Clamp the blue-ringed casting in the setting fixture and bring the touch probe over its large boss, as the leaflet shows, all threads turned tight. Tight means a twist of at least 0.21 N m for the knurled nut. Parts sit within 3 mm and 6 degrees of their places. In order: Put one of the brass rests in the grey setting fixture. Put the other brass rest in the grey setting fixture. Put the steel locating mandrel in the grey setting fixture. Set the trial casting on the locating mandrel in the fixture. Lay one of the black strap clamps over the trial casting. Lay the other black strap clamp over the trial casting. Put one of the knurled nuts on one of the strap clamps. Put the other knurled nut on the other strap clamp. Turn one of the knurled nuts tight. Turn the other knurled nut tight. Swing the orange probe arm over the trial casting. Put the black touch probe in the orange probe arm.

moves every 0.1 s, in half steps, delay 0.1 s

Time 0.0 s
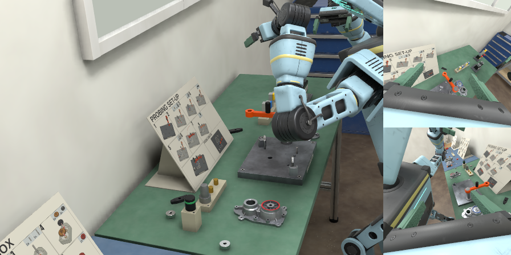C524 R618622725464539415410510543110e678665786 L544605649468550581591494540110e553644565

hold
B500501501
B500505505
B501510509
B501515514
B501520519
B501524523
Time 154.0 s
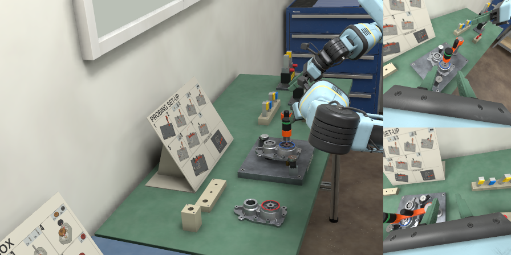C524 R575666699427566517523500597040e683625725 L567665621482562577597499523046e564620504

hold
hold
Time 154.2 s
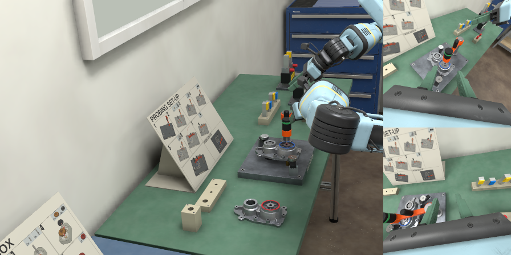C524 R575666699427566517523500597040e683625725 L567665621482562577597499523046e564620504

done
